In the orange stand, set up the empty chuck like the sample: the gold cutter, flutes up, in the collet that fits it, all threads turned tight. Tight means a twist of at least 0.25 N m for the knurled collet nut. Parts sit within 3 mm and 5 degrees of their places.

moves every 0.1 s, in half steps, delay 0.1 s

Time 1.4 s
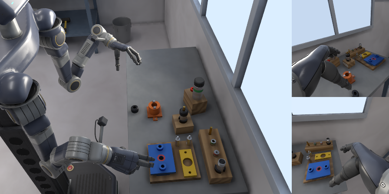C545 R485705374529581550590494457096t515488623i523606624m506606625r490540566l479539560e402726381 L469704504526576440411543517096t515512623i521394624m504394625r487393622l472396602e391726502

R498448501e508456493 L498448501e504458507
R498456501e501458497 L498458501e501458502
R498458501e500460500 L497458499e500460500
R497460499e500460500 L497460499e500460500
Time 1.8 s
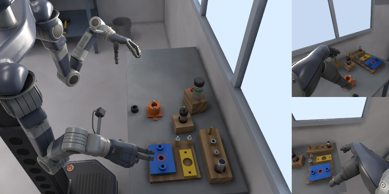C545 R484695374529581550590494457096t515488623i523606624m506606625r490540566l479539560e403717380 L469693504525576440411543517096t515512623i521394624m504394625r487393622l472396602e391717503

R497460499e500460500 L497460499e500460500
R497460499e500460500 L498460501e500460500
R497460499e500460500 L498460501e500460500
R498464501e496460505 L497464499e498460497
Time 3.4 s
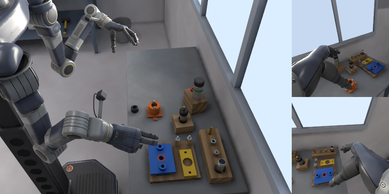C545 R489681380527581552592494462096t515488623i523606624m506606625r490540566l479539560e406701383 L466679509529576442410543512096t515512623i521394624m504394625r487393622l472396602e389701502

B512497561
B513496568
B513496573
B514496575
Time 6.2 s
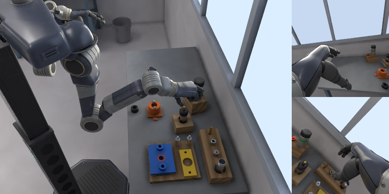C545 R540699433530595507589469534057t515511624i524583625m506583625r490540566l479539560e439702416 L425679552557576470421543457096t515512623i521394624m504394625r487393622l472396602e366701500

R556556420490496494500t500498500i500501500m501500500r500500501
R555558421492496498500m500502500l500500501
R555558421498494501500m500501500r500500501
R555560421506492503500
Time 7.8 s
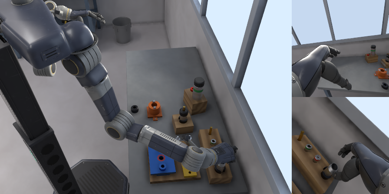C545 R571738390530594516583466544056t515512624i524582625m506582625r490540566l478539560e468696402 L425679552557576470421543457096t515512623i521394624m504394625r487393622l472396602e366701501

R500528500501500497500t500505500i500495500m500495500
R500538500t500504500i500495500m500495500
R498542501t500504500i500495500m500495500
R497536499t500504500i500495500m500495500
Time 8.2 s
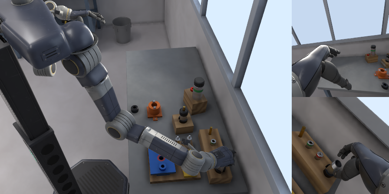C545 R571745390531594516583465544043t515517624i524575625m506575625r490540566l478539560e468696402 L425679552557576470421543457096t515512623i521394624m504394625r487393622l472396602e366701501

R497528499500500500500t500504500i500495500m500495500
R497514499t500504500i500495500m500495500
R497506499t500499500i500495500m500495500
Ri500495500m500495500
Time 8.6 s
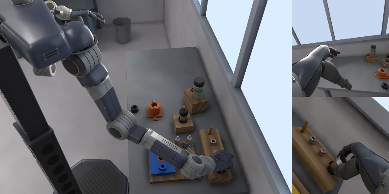C545 R571750390531594516583465544033t515521624i524569625m506569625r490540566l478539560e469695402 L425679552557576470421543457096t515512623i521394624m504394625r487393622l472396602e366701501

R500500500i500495500m500495500
Ri500495500m500495500
Ri500501500m500495500
Ri500501500m500498500
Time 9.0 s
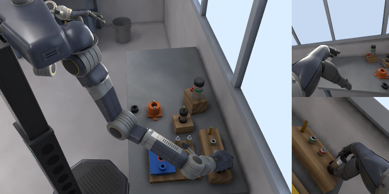C545 R572750390531594516583465544030t515518624i524564626m506563626r490540566l478539560e470695402 L425679552557576470421543457096t515512623i521394624m504394625r487393622l472396602e366701501

Rt500511498i499494498m500497498r500500499l500500499
Rt501518497i499490498m500493497r500500497l501500497
Rt501513498i499493499m500495498
Rt501515497i499493498m500494497r500500497l501501497
Rt501517496i499491497m499493496r500500497
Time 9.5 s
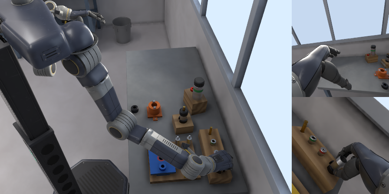C545 R571750390530594516583466544029t515520624i524564626m507563625r490540564l479539557e470695402 L425679552557576470421543457096t515512623i521394624m504394625r487393622l472396602e366701501

Rt501519496m499492497r500500497l500500498
Rr500500497l500500498
Rr500500497l500500498
Rm500493497l500501498
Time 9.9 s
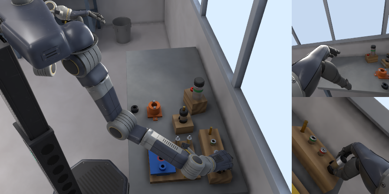C545 R571750390530594516583466544028t515519624i524563625m506562625r490540560l479540554e470695402 L425679552557576470421543457096t515512623i521394624m504394625r487393622l472396602e366701501

Rt502520496r500501498l500501498
hold
R496498500t502521495i498491497r499501498l500501498
R496496500r499501499
hold
Rr500502499
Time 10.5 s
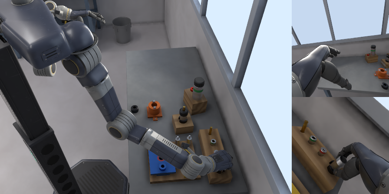C545 R571750390530594516583466544028t515520624i524563625m506562625r490541557l478542551e469695402 L425679552557576470421543457096t515512623i521394624m504394625r487393622l472396602e366701501

Ri498490497m500492497
Rt502516496i499491497m500493497
R497488499
R497470499
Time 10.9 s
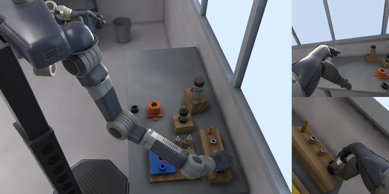C545 R571750390530594516583466545026t515522624i523563625m506562625r490543556l478542551e469695402 L425679552557576470421543457096t515512623i521394624m504394625r487393622l472396602e366701501

R497452499t502517496m499493497
R498438501t503520495i498490497m499493497
R491432505t503522494i498489496m499492496
R483434510498502501500t503523494i498488496m500491496
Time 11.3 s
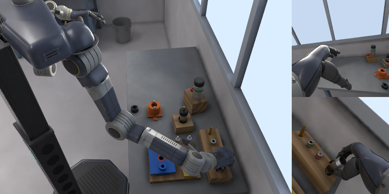C545 R571742390530594516583466544025t515522624i524562625m506561625r490543556l478542551e468696403 L426679552557576470421543457096t515512623i521394624m504394625r487393622l472396602e366701501

R464440522494506501500t503525493i498486496m500490496
R440442545488508500500
R423444563485510497500
R415446573484512495500
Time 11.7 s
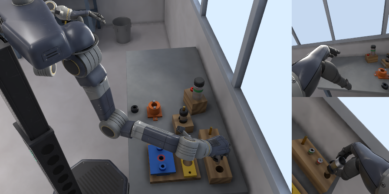C545 R564730395530595510585468543024t515522624i524562625m506560625r490543556l478542551e459700408 L426679552557576470421543457096t515512623i521394624m504394625r487393622l472396602e366701501

R413452578488510495500
R416460583496508497500
R417468585503508501500
R421474588508508502500
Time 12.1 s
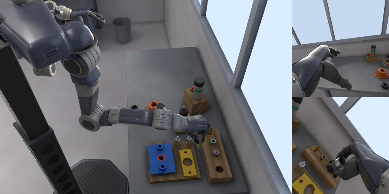C545 R546721412533594500587470539024t516522624i524561626m506560625r490543556l478542551e436702418 L425679552557576470421543457096t515512623i521394624m504394625r487393622l472396602e366701501

R424480590511506503500e414478523
R425486592514506504500e419472522
R426492594515506506500e420468517
R429498599515506506500e428466515
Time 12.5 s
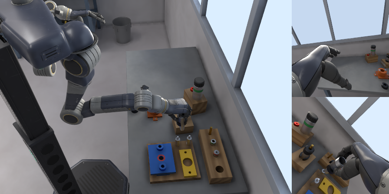C545 R529717432531595505590469531024t516522624i524561626m506560625r490543556l478542551e416697424 L425679552557576470421543457096t515512623i521394624m504394625r487393622l472396602e366701500

R435504601513506507500t502526493m500492497e437466519
R439510600511508508500e446464530
R444516600508508510500e453458547
R447522603501508511500e459450571
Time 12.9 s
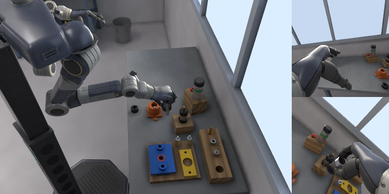C545 R515719455526596512593471523024t515522624i524562626m506560625r490543556l478542551e402689429 L425679552557576470421543457096t515512623i521394624m504394625r487393622l472396602e366701501

R452528602493508508500e464434596
R460534600488508507500e473422607
R470532586489506504500e489438584
R480532559494504501500e501470543
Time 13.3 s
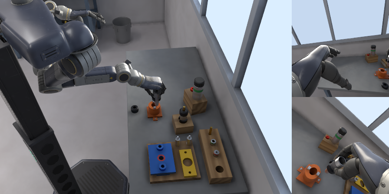C545 R504726477520598507596479518024t515522624i524562626m507560625r490543556l478542551e394675448 L425679552557576470421543457096t515512623i521394624m504394625r487393622l472396602e366701500

R490524531498504501500e505494513
R495510507
R498498497500500500500
hold
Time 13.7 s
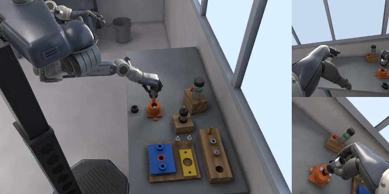C545 R502731487519598503597480515024t515523624i524562626m507560625r490543556l478542551e395671454 L425679552557576470421543457096t515512623i521394624m504394625r487393622l472396602e366701500

hold
R503510496504500503500t504525493i497486495
R505524493506500506500
R506534490506498506500
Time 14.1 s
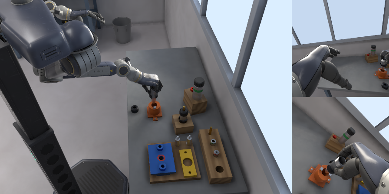C545 R502732487519598504597481516024t515523624i524562626m507560625r490543556l478542551e395672454 L425679552558576470421543457096t515512623i521394624m504394625r487393622l472396602e366701500

R502538492
R500540496
R499536498
R499528498
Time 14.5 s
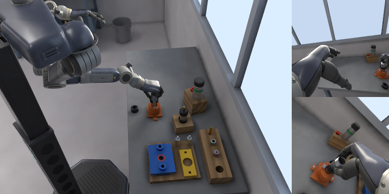C545 R503741486516599507597483516024t516522624i524562626m507560625r490543556l478542551e398676451 L425679552557576470421543457096t515512623i521394624m504394625r487393622l472396602e366701500

R498520497
R498514497
R499512498
hold
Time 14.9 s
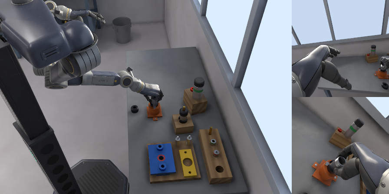C545 R503747486516598507597483516024t515523624i524562626m507560625r490543556l478542551e399677452 L425679552557576470421543457096t515512623i521394624m504394625r487393622l472396602e366701500

R498500497
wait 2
R498500497t502519495i498489496m499493497
R498498497t501506499i499496499m500498499
R498496497t500499500i500501500m500501500
R498490497t500498500i500502500m500502500
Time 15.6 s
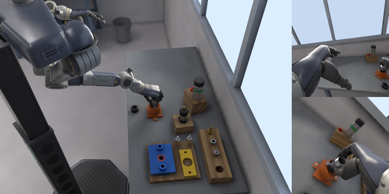C545 R503748486516598507597483516024t515522624i523563626m506561625r490543556l478542551e400678452 L425679552558576470421543457096t515512623i521394624m504394625r487393622l472396602e366701500

R499476498t500497500i500503500m500503500
R499460498t500496500i500503500m500504500
R500450496t500493500i500511500m500513500r500498504l500498504
R503448489t500497500r500499504l500499503
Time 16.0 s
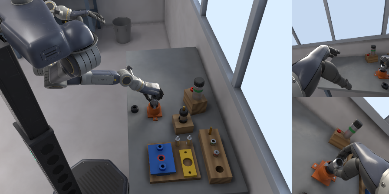C545 R503743486516598507597483516031t515519624i524566626m506564626r490543556l478542551e398677451 L425679552558576470421543457096t515512623i521394624m504394625r487393622l472396602e366701500

R514454467501502502500t500501500i500507499r500498507l501498506
R526462444504502500500t500502500
R539472421507500496500r500499505l500500503
R548480409510500492500r500500502l500500502
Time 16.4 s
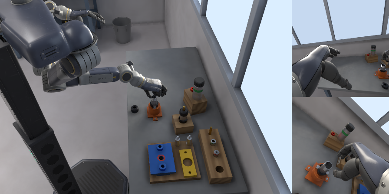C545 R505733479516598508597483515044t515517624i524576625m506576626r490540563l479539557e398680446 L425679552558576470421543457096t515512623i521394624m504394625r487393622l472396602e366701500

R558486406509500488500r500500502l500500502e533546436
R563490408506502485500
R569496414499502487500
R573504418496502489500
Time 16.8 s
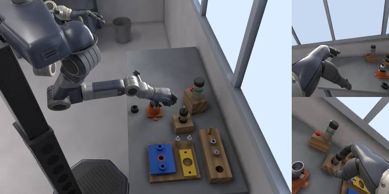C545 R518730460524596513596474513044t515517624i524576625m506576626r490540566l478539559e405690432 L425679552557576470421543457096t515512623i521394624m504394625r487393622l472396602e366701500

R577510420493504492500
R579512424493504495500
R584516428492502502500
R587522433492502511500
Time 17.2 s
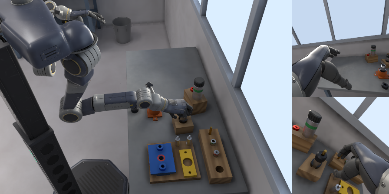C545 R535732443530595508594469513044t515517624i524576625m506576626r490540566l478539559e418697424 L425679552557576470421543457096t515512623i521394624m504394625r487393622l472396602e366701501

R592526439491502521500
R595530445492502527500
R590532452494502531500
R583534460495502528500e628478450
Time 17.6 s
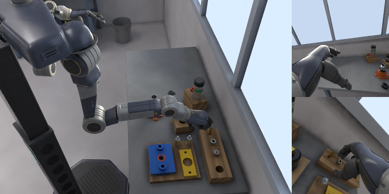C545 R555738429516599503598484514044t515517624i524576625m506576626r490540566l478539559e445702413 L425679552558576470421543457096t515512623i521394624m504394625r487393622l472396602e366701500

R562534472496500518500e594476464
R539530480499502510500
R517516493
R502504499
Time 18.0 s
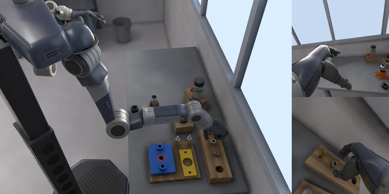C545 R569746422500600500599500513044t515517624i524576625m506576626r490540566l478539559e466697405 L426679552557576470421543457096t515512623i521394624m504394625r487393622l472396602e366701500

hold
hold
R498506501499498498500t500504500i500496500m500495500
R498514501t500505500m500494500
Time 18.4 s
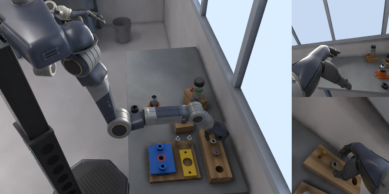C545 R569747422500600500599500512044t515517624i524576625m506576626r490540566l478539559e467697405 L425679552557576470421543457096t515512623i521394624m504394625r487393622l472396602e366701500

R498520501t500505500i500496500m500494500
R498522501t500504500i500496500m500494500
R498518501t500504500i500496500m500494500
R499512498t500504500i500496500m500494500
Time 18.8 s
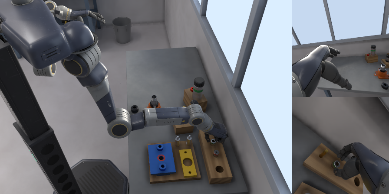C545 R569751423500600500599500513032t515523624i524571625m506569626r490540566l478539559e467697405 L425679552557576470421543457096t515512623i521394624m504394625r487393622l472396602e366701500

R499508498t500504500i500496500m500494500
Rt500504500i500496500m500494500
Rt500505500i500496500m500494499
Rt499500500i500496500m500499499
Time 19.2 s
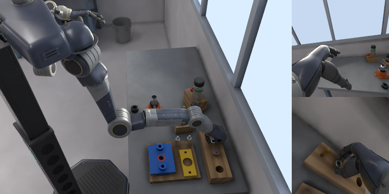C545 R569753423501600500599500513022t515527625i524566625m506562626r490540566l478539559e467697405 L425679552557576470421543457096t515512623i521394624m504394625r487393622l472396602e366701500

Ri500496500m500500499
Ri500496500
Ri500495500
Rt500503500i499500500
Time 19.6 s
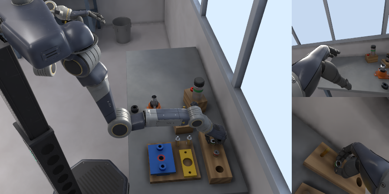C545 R569753423501600500599499513021t515526625i524561625m506562626r490540566l478539559e467697405 L425679552557576470421543457096t515512623i521394624m504394625r487393622l472396602e366701500

Rt501509498i499499499m500497499r500500499
Rt502515496i499496498m500494497r500500497l501500497
Ri499494498
Rt500510498m499494498r500500497
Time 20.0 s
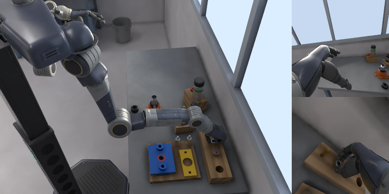C545 R569753423501600500599500513018t515529624i523561625m506562625r490540565l479539559e467697406 L425679552557576470421543457096t515512623i521394624m504394625r487393622l472396602e366701500

R497496499t500509498r500500497l501500498
R497480499l500500498
R496464500m500495498r500500497l500500498
R481454504499498498500l500500498
